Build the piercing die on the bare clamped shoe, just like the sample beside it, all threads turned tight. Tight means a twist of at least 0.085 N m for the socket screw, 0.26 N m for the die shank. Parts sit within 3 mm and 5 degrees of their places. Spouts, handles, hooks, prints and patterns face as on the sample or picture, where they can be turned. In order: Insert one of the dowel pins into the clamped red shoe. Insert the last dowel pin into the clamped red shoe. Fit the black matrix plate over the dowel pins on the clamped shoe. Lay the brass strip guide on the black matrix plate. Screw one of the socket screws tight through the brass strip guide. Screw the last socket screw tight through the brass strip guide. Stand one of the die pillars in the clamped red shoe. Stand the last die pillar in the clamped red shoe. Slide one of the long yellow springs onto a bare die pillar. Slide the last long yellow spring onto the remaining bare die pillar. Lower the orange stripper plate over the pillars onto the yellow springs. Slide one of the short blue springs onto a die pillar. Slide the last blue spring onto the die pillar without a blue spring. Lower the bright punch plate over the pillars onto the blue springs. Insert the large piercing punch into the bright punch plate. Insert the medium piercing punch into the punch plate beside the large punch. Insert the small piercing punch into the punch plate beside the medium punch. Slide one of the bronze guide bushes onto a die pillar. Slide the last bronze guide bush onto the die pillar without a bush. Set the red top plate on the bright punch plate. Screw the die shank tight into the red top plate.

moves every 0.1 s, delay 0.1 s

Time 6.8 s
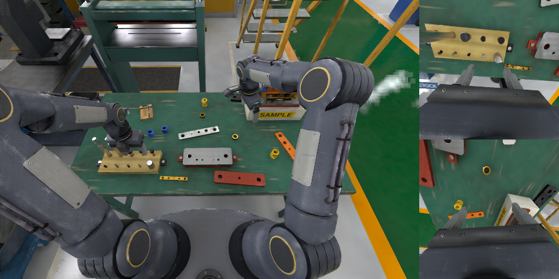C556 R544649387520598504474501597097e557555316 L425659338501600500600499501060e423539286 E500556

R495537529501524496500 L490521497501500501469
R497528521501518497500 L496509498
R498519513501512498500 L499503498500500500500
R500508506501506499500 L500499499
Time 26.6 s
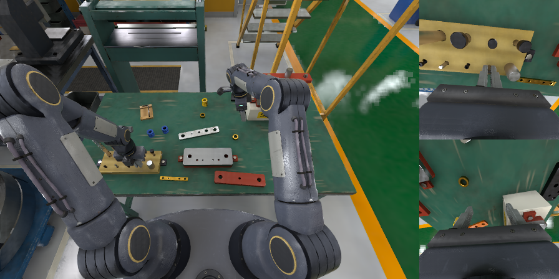C556 R542665398526596498508500600076e545575330 L421682336500600500600500501006e421551304 E500556

hold
hold
hold
hold
hold
L501491500
hold
hold
hold
hold
hold
hold
hold
hold
hold
hold
L501491500
hold
hold
hold
hold
hold
hold
hold
hold
hold
hold
L501491500
hold
hold
hold
hold
hold
hold
hold
hold
hold
hold
L501491500
hold
hold
hold
hold
hold
hold
hold
hold
hold
hold
L501491500
hold
hold
hold
hold
hold
hold
hold
hold
hold
hold
L501491500
hold
hold
hold
hold
hold
hold
hold
hold
hold
hold
L501491500
hold
hold
hold
hold
hold
hold
hold
hold
hold
hold
L501491500
hold
hold
hold
hold
hold
hold
hold
hold
hold
hold
L501491500
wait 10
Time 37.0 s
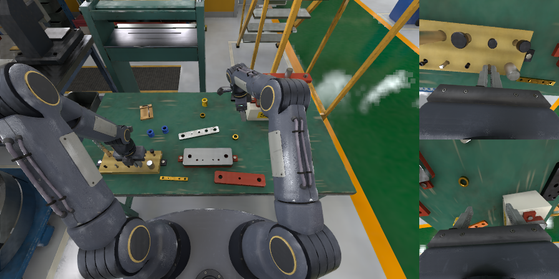C556 R542665398526596498508500600076e545575330 L421681336500600500600500501006e421551304 E500556

L501491500
hold
hold
hold
hold
hold
hold
hold
hold
hold
hold
L501491500
hold
hold
hold
hold
hold
hold
hold
hold
hold
hold
L501491500
hold
hold
hold
hold
hold
hold
hold
hold
hold
L501490500
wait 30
L501490500
hold
hold
hold
hold
hold
hold
hold
hold
hold
hold
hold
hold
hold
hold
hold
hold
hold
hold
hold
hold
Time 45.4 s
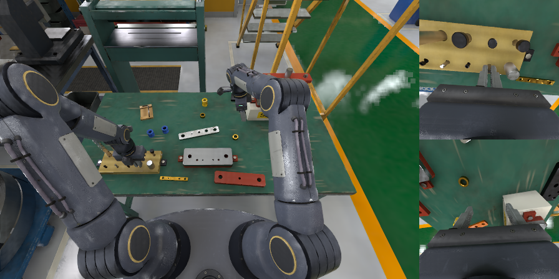C556 R542665398526596498508500600076e545575330 L421681336500600500600500501006e421551303 E500556

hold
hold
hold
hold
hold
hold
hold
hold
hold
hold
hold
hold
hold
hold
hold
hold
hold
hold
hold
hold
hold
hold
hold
L501490500
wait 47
L501491500
hold
hold
hold
hold
hold
hold
hold
hold
hold
hold
L501490500
hold
hold
hold
